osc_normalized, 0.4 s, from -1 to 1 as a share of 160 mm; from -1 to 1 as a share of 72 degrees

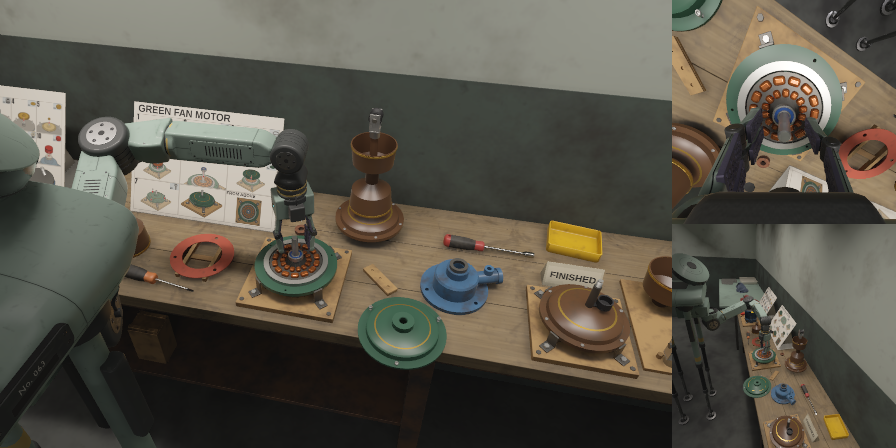R 620 -248 122, 0 0 -100, -51 86 0, 54. Base. Camera -224 -529 934, 74 16 -65, 22 -98 1

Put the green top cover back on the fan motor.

[-0.097, -0.255, 0.294, -0.003, -0.001, -0.061, -0.14, 0.000, 0.000, 0.000]
